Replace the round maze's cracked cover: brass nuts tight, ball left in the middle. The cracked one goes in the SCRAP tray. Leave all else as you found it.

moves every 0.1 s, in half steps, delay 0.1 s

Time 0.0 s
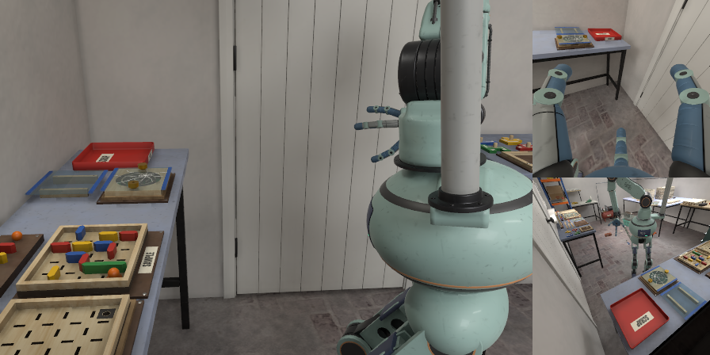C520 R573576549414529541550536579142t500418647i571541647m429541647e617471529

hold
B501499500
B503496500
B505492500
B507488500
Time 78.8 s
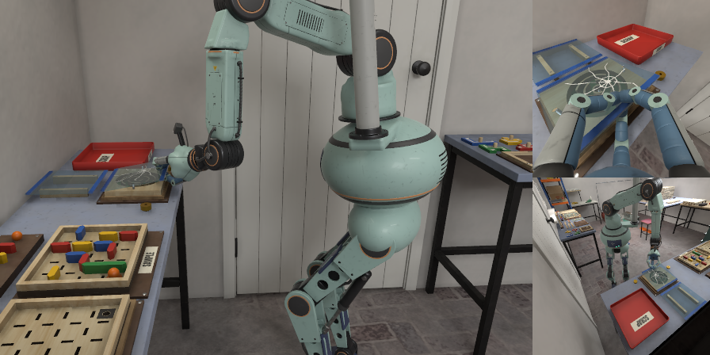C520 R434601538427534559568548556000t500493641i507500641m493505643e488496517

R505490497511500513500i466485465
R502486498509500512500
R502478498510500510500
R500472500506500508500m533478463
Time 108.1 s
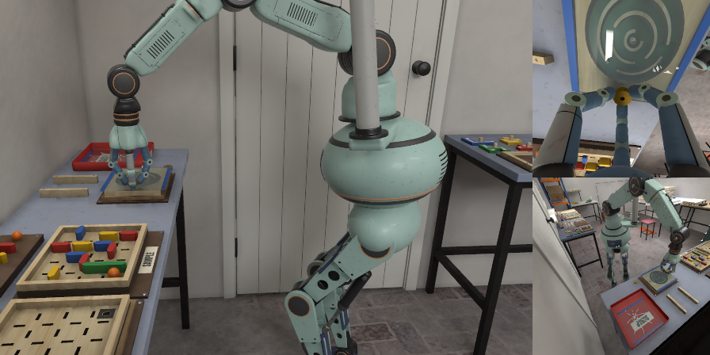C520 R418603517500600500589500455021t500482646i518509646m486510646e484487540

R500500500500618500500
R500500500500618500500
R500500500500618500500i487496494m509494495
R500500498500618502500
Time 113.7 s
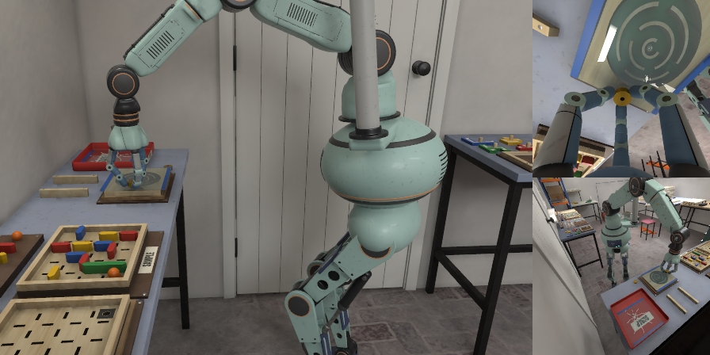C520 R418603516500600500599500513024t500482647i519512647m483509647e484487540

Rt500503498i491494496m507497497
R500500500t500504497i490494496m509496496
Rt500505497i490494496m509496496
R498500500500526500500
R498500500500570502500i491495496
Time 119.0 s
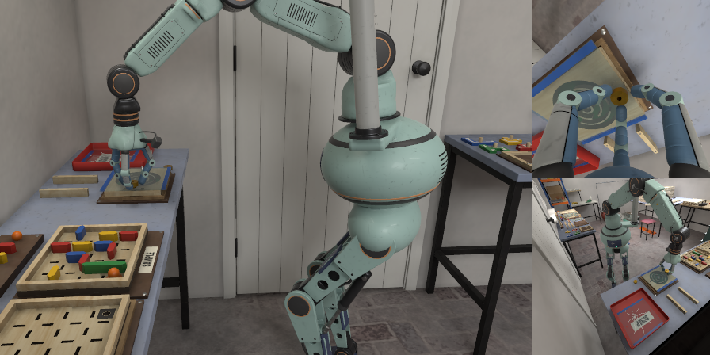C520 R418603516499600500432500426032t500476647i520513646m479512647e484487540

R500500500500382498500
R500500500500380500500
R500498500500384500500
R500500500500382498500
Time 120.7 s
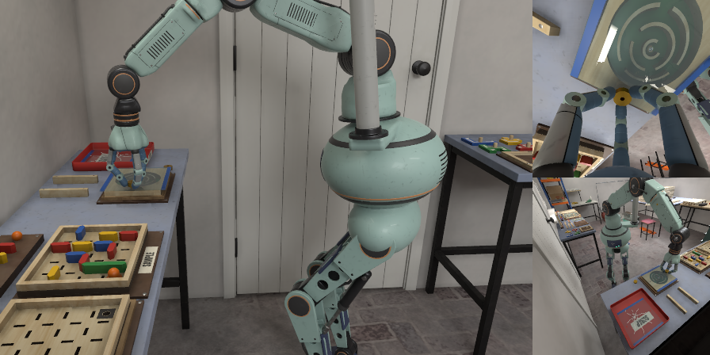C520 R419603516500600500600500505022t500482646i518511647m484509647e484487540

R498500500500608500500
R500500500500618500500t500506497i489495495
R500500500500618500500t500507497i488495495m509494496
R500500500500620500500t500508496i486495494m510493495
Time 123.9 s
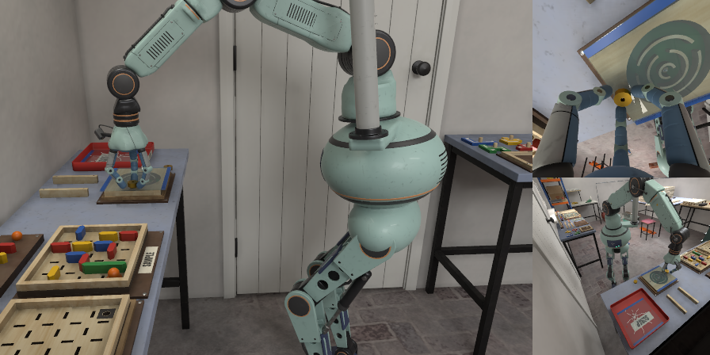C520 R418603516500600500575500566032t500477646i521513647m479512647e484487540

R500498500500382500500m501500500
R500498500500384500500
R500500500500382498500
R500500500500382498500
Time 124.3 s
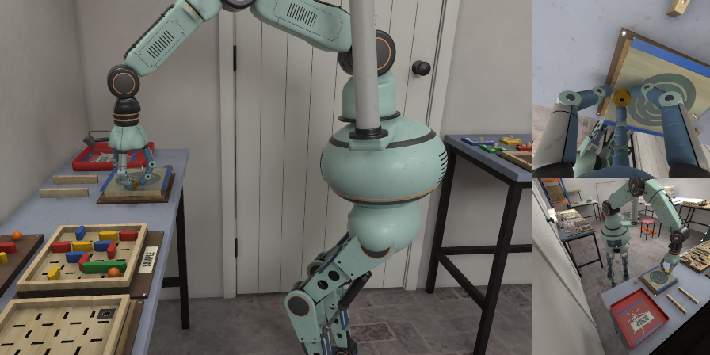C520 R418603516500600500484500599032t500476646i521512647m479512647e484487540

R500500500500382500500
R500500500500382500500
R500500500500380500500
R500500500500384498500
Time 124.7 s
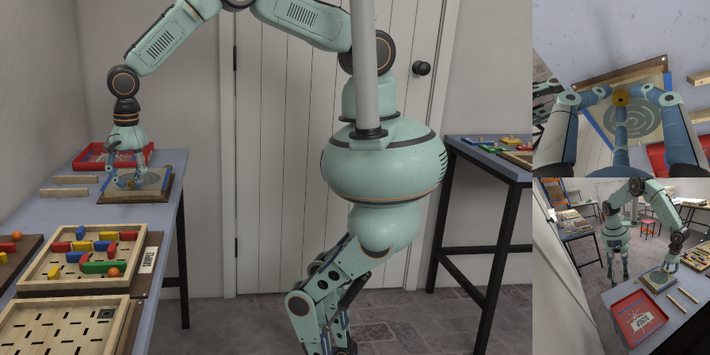C520 R418603516500600500419500559032t500476646i521512647m479512647e484487540

R500500500500382498500
R500500500500380500500
R500500500500380500500
R500500502500380498500
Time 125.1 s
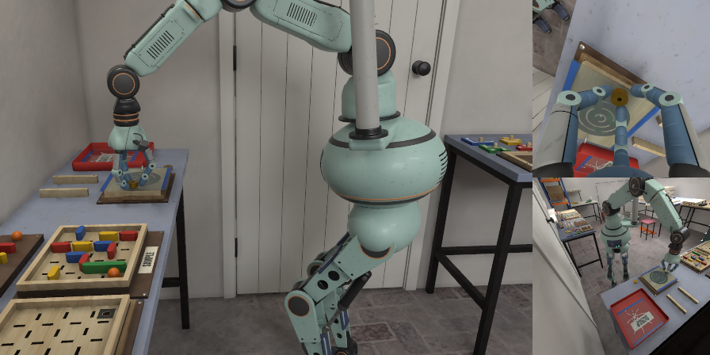C520 R418603516499600500407499463032t500476646i521512647m479512647e484487540

R500500500500380498500
R500500500500384500500
R500500500500380500500
R500500500500382498500
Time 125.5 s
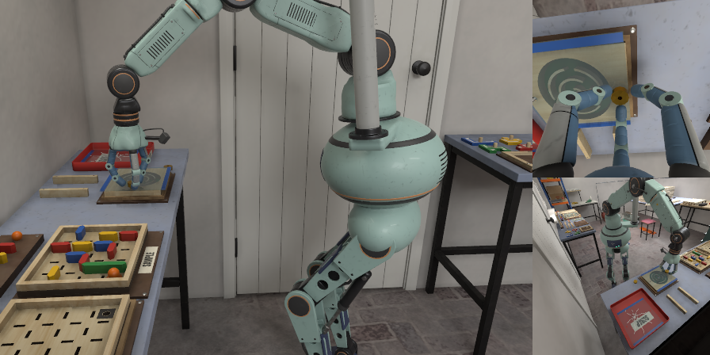C520 R418603517500600500460500408032t500476646i521512647m479512647e484487540

R500500500500380498500
R500500500500380500500
R500500500500384500500
R500500500500382500500
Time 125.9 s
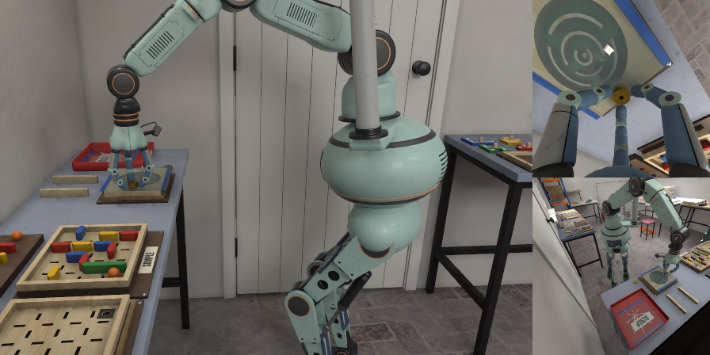C520 R418603517500600500547500412032t500476646i521512647m479512647e484487540

R500502500500380500500
R500502500500382500500t500504500i496497500m504498500
R500502500500382498500
R500500500500410500500t500504500i495497500m504498500
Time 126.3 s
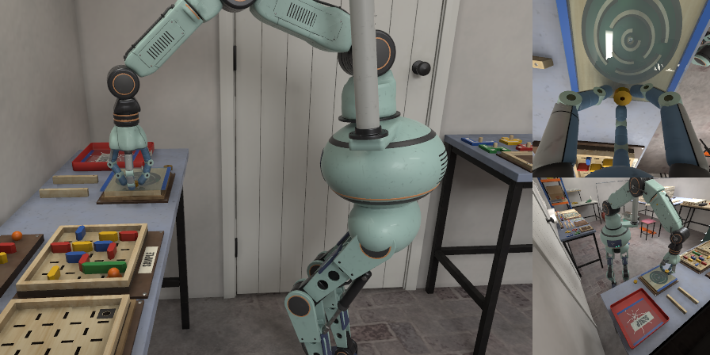C520 R418603517500600500600500494027t500479646i519511647m482510647e484488540

R500500500500458500500t500504500i500499499m504498500
R500500500500488500500t500504500i500499499m504497500
Rt500500499i497497499m501499500
Rt500503498i492495497m505497497
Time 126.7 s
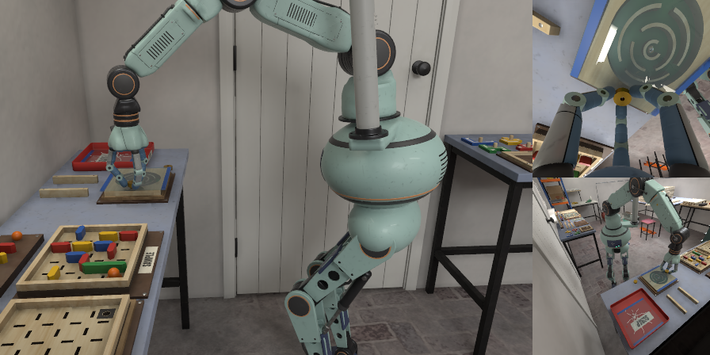C520 R418603517500600500599500514024t500482647i519512647m484509647e484487540

R500500500500526500500t500505497i488493495m508496495
R498500500500570500500i490495496
R498500500500600500500i490496496
R500500500500608502500t500505498i489496495m508495496
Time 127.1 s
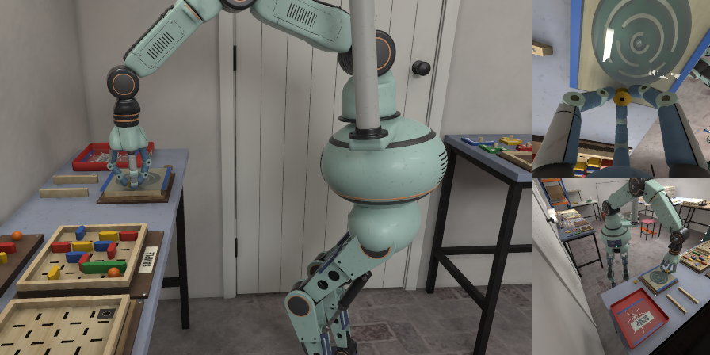C520 R418604517500600500598500479022t500482646i518510647m485509646e484488540

R500500498500610502500t500506498i487495495m508494496
R500500498500610500500t500507497i486495494m510493495
R498500498500612500500t500508497
R498500498500610500500
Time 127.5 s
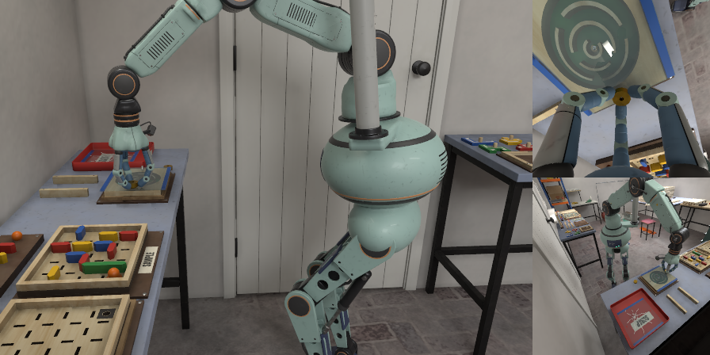C520 R418604517500600500540500409021t500481646i518509647m485508646e484487540

R498500498500610500500
R498500498500610500500
R500500498500612502500
R500500498500610502500
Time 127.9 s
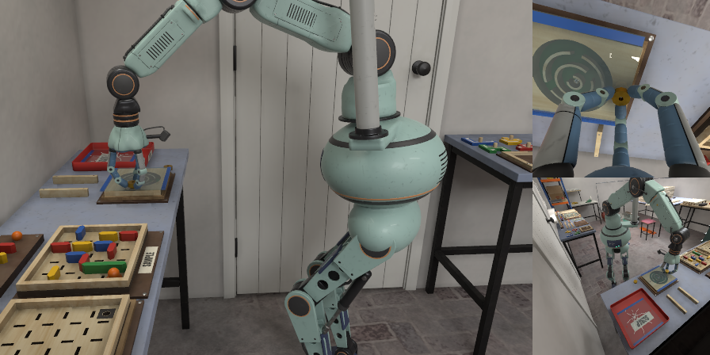C520 R418604517500600500469500405021t500481646i517509647m485508646e483488540

R498500498500610500500i488497495m510495495
R498500498500612500500
R498500498500608502500
R498500498500608502500
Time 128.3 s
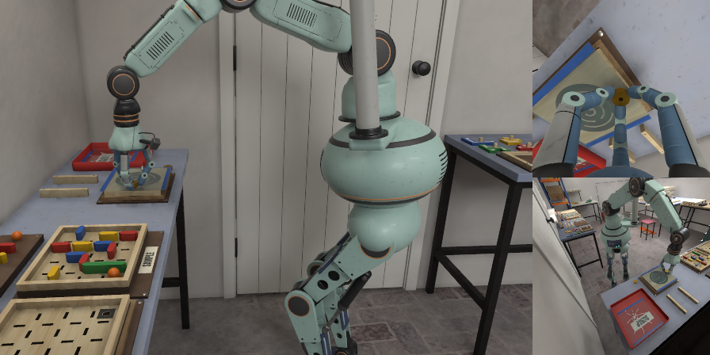C520 R419604517500600500405500468021t500481646i516510646m484507646e484488540

R498500498500612502500
R498500498500610502500
R498500498500610500500
R498500498500608500500m513496494
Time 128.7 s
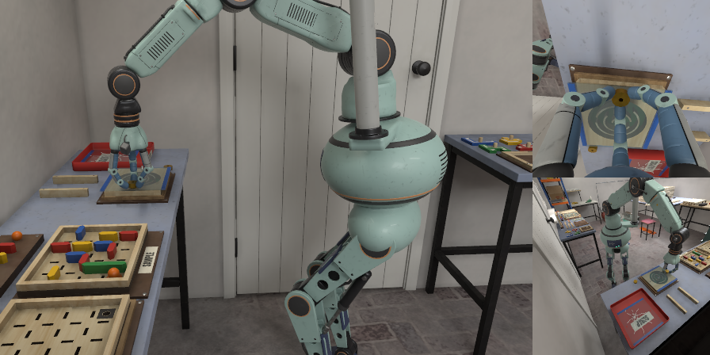C520 R419604517500600500414500550021t500482646i515510646m483508646e483488540

R498500498500608502500i491495495
R498500500500610502500
R498500500500610502500
R498500500500608502500
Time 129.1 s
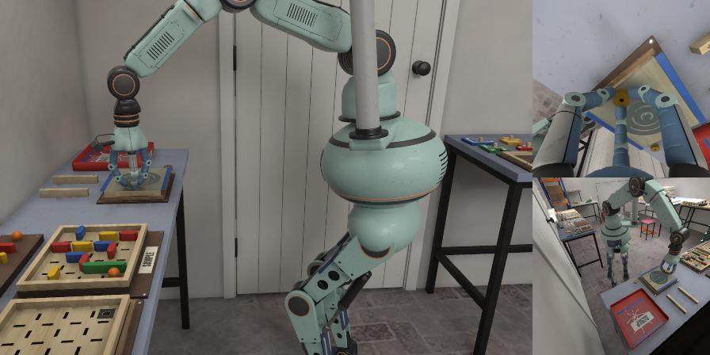C520 R419604517500600500479500598021t500483646i516510646m483509646e484488540

R498500500500610500500
R498500500500610500500
R498500500500610502500t500503498i494497498m506496497
R498500498500610502500t500499500i499500500m500499500
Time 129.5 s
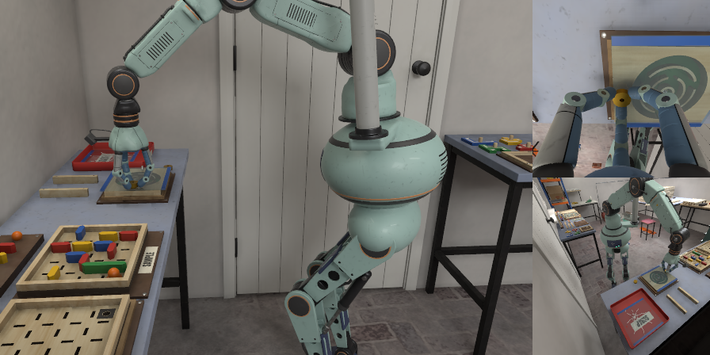C520 R418604517500600500559500581022t500483646i517511647m484510646e483488540

R500500498500584500500t500497500i502501500m498501500
R500500500500542500500t500496500i503502499m496502500
Rm497501500
hold
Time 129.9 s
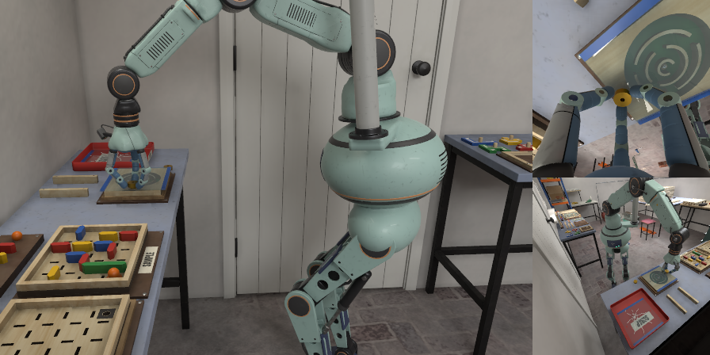C520 R418604517500600500585501553029t500479646i520513646m480512647e484487540

Rt500498500i501500500
R500500500500474500500t500498501
R500500500500432500500
R500498500500402500500
R500498500500392498500
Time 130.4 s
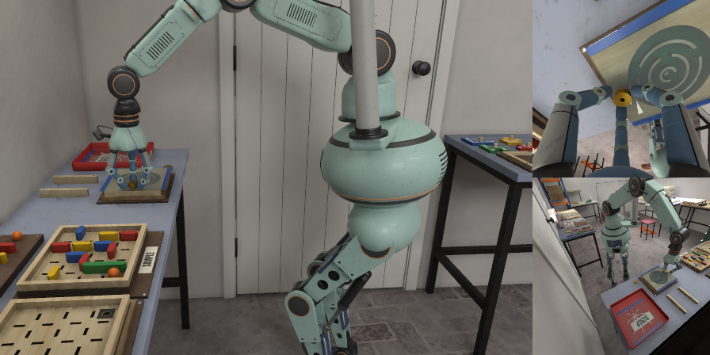C520 R418604517500600500562501578031t500477646i520512646m480512647e484487540

R500498500500390498500
R500500500500392500500
R500500500500392500500
R500500500500392500500
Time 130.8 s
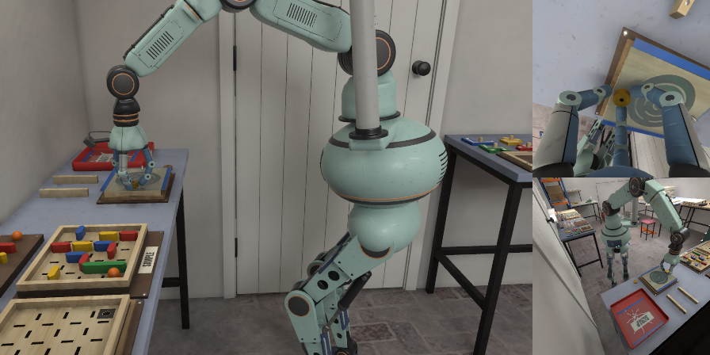C520 R418603517500600500483500599031t500477647i520512646m480512647e484487540

R500500500500392500500
R500500500500390500500
R500500500500390498500
R500500500500392498500
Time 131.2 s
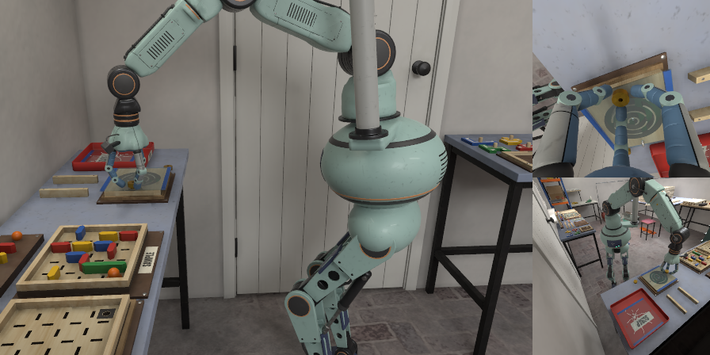C520 R418603517499600500422500562031t500477647i520512646m480512647e484487540

R500500500500390500500
R500498500500390500500
R500498500500390498500
R500500500500390498500
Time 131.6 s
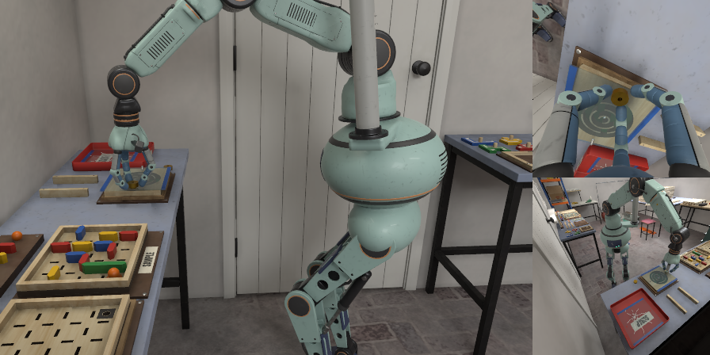C520 R418603517500600500403500475031t500477647i520512646m480512647e484487540

R500502500500390500500
R500500500500392500500
R500498500500392500500
R500500500500390498500
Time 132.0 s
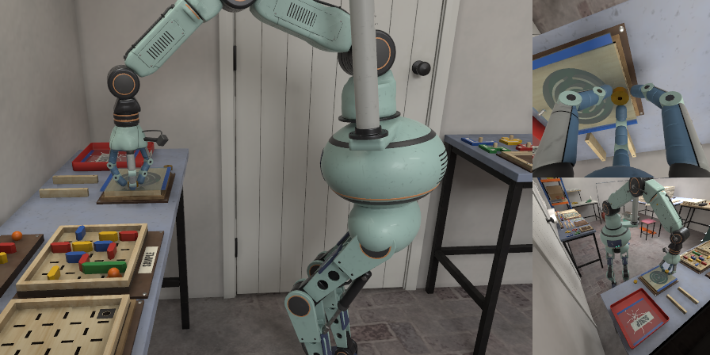C520 R418603517500600500453500412031t500477647i520512646m480512647e484487540

R500500500500390498500
R500500500500390500500
R500500500500390500500
R500502500500390500500
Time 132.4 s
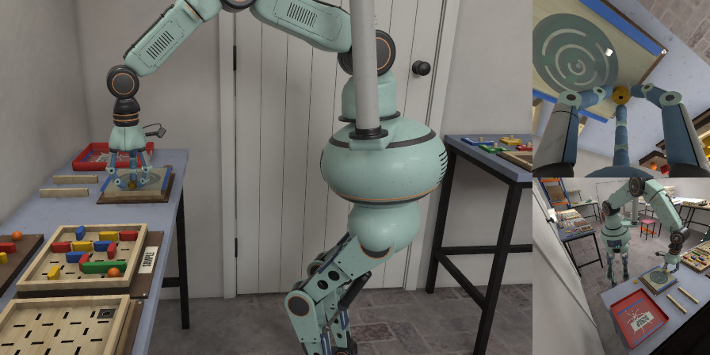C520 R418603517500600500533500406031t500477647i520512646m480512647e484487540

R500502500500388500500t500505500i497498501m505497500
R500502500500390500500
R500500500500416500500t500505500i496497500m505497500
R500500500500460500500t500505500i495497500m505497500
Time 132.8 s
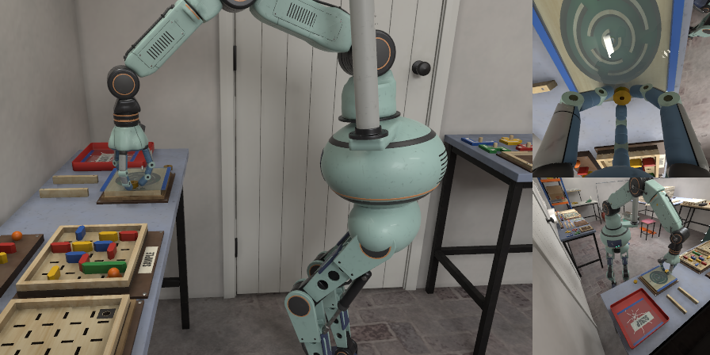C520 R418603517500600500588500452025t500480647i519511647m483510647e484487540

Rt500501500i498498499m502499499
Rt500506497i492494495m509496495
Rt500511494i485490491m515492491
R500500500500524500500t500514493i482488489m519490489
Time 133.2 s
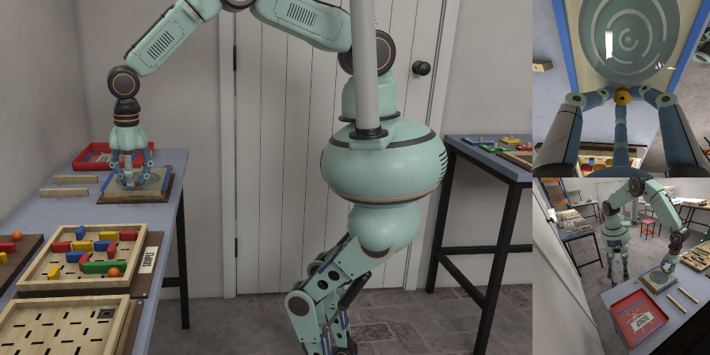C520 R418604516500600500595500469022t500482647i517511647m484508647e484487540

R500498500500568500500m518491490
R500498500500600500500
R500498500500610500500i481490490
R500500500500610500500
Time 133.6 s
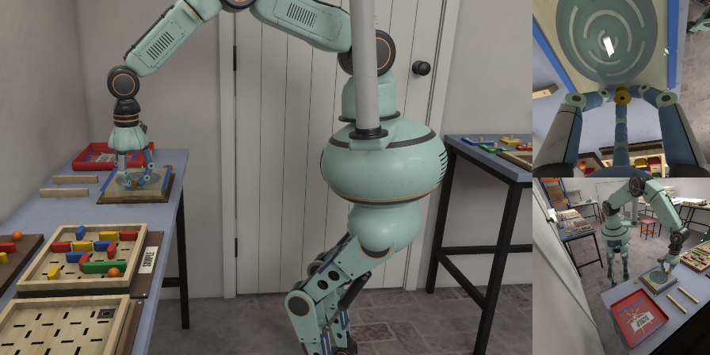C520 R418604517500600500572500431020t500483646i518509646m486508646e484487540

R500500500500610500500
R500498498500612500500
R500498498500612500500
R500498498500610502500
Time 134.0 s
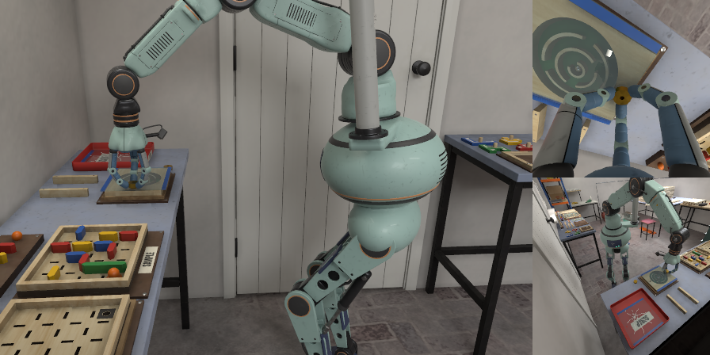C520 R418604517500600500496500400020t500482646i518509646m486508646e483488540

R501498496500610502500
R501498496500610500500
R499500496500610500500t500514493i481492490m516493491
R499500494500610502500
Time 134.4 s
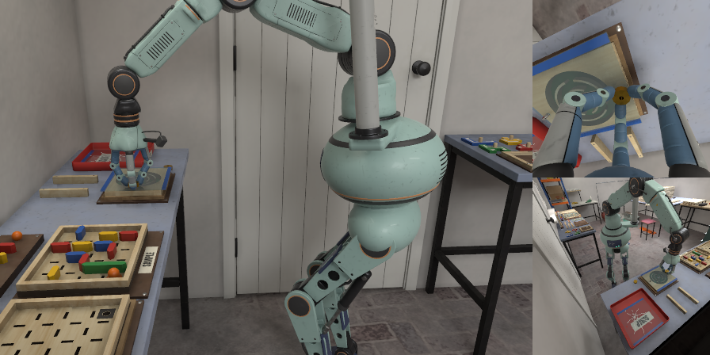C520 R418604517500600500417500444020t500482646i517509646m486507646e483488540

R499498494500610502500
R497498493500600502500i483492491
R497498493500582502500
R499498494500570502500
